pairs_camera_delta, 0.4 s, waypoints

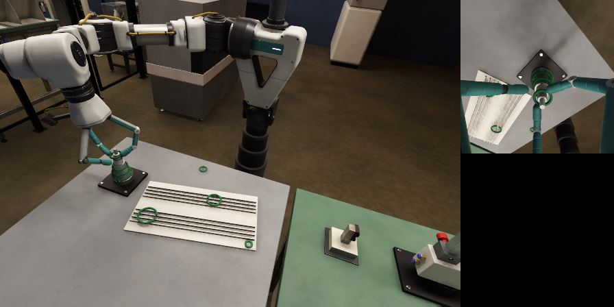R -314 29 643, 7 76 65, 11 -65 75, 34, tips 0 -23 168, 20 12 167, -21 12 168. Camera 530, 8 -77 -63

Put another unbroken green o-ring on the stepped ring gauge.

position x=-2 y=+9 z=+7 rotation rx=-0.5 ry=+0.2 rz=-0.2 grip=-2 thumb thumb_x=+0 thumb_y=+0 thumb_z=+0 index index_x=+0 index_y=-1 index_z=+0 middle middle_x=+1 middle_y=+0 middle_z=+0
